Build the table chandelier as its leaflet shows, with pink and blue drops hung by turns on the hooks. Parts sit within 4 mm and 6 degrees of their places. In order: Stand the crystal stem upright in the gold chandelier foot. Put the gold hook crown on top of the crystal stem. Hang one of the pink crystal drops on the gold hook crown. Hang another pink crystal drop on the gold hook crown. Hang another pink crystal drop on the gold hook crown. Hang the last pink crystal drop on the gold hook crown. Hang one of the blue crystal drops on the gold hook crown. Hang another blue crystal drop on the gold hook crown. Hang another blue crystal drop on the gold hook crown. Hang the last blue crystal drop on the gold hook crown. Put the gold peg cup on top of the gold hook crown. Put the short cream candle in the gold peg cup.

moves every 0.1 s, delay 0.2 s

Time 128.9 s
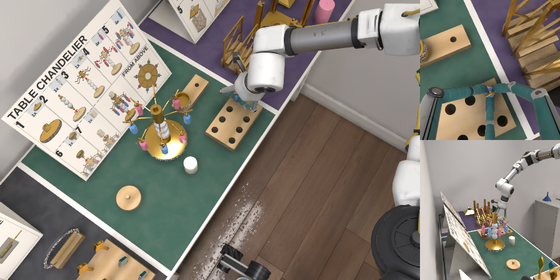C571 R520757375485595528599514506012t500487699i511506699m489506699e601633341

R500474498t500506498i490495496m509494496
R498466498501498500500
R489462499500492498500
R478464500499483495500
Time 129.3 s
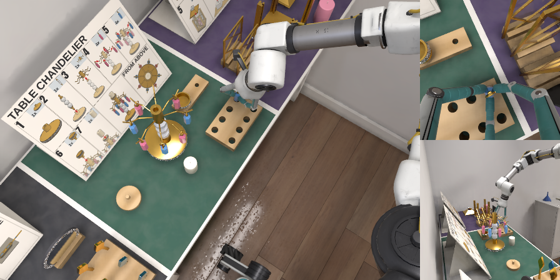C571 R520750375485595529599514506013t500487699i511506699m489506699e604631340

R467469502498474492500
R463476502497468490500
R464481501497465491500
R468485501497464492500
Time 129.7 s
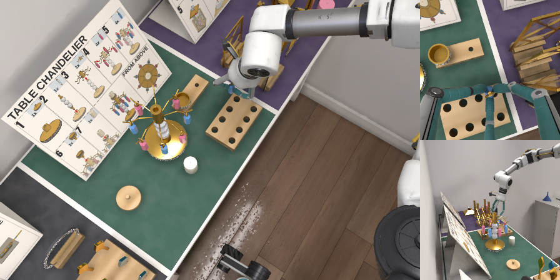C571 R512740375485596524596508528013t500487699i511506699m489506699e600631342

R472487501497464493500
R474489500497463494500e474504507
R475490500497463495500
R477490500497463496500
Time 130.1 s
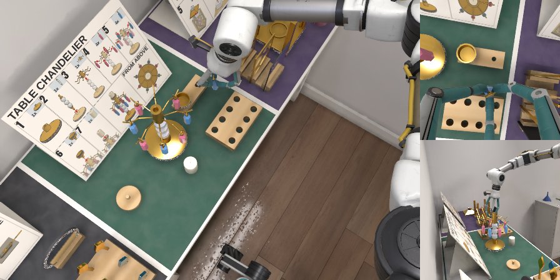C571 R500735376487598512571501571013t500487699i511506699m489506699e590633345

R477491500497463497500
R478491500497463498500
R477492500496463499500
R477492500496463499500
